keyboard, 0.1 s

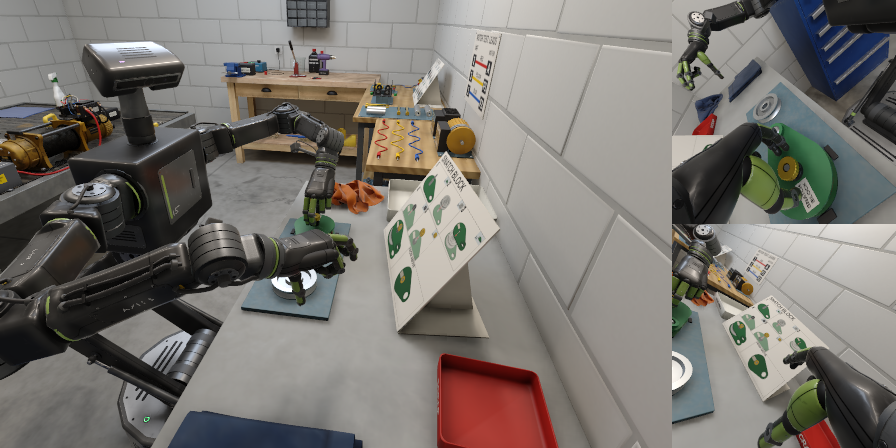R -12 392 499, 36 89 27, 71 -45 55, 96, tips 15 -12 123, 24 105 124, 6 106 125, -10 40 66, -22 39 60. L -54 499 915, -1 100 1, 25 -1 97, 55, tips 15 -12 124, 24 -81 125, 6 -82 125, -10 -40 66, -22 -39 59. Base. Camera 575, 1 50 87, 100 -2 0

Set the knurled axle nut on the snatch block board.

L> f1 e11 x1
